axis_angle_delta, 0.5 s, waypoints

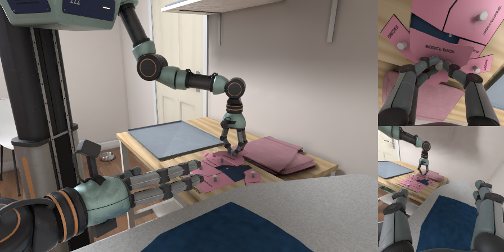R 427 -310 254, 42 90 -7, 87 -39 29, 126, tips 0 -75 146, 12 74 147, -12 74 147. L 506 220 86, -1 -1 -100, -90 44 0, 6, tips 0 12 145, 12 -11 146, -12 -11 146. Base. Camera 575 -668 457, -25 92 -30, 97 25 -1

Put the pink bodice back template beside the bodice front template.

right position: 0.0 0.0 0.0
left position: 1.3 -2.8 -3.4; rotation: -0.01 -0.06 -1.00 8.4; gripper: 0.0; thumb: 0.0 -0.2 -0.1; index: 0.0 0.2 0.0; middle: 0.0 0.2 -0.1
base: 0.0 0.0 0.0
